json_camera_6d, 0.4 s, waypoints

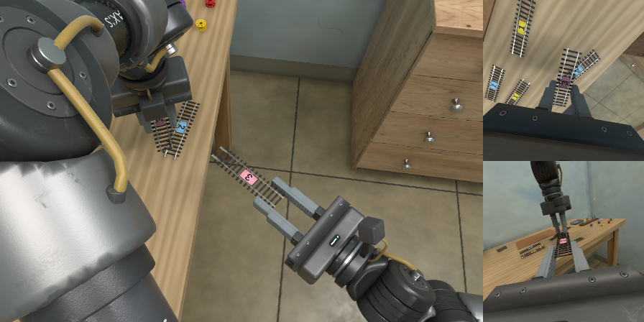R 41 49 610, -74 -61 28, 67 -67 32, 29. L -130 -62 686, -1 43 90, 96 -25 12, 29. Camera 1445, 1 -43 -90
{"right": {"position": [0.041, 0.049, 0.610], "rotation": [0.006, -0.429, -0.903, 0.668, -0.670, 0.323], "gripper": 0.029}, "left": {"position": [-0.130, -0.062, 0.686], "rotation": [-0.279, -0.870, 0.408, 0.960, -0.249, 0.124], "gripper": 0.029}}

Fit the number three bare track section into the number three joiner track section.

{"right": {"position": [0.041, 0.049, 0.610], "rotation": [0.006, -0.429, -0.903, 0.668, -0.670, 0.323], "gripper": 0.016}, "left": {"position": [-0.085, -0.058, 0.651], "rotation": [-0.722, -0.626, 0.293, 0.691, -0.652, 0.312], "gripper": 0.016}}
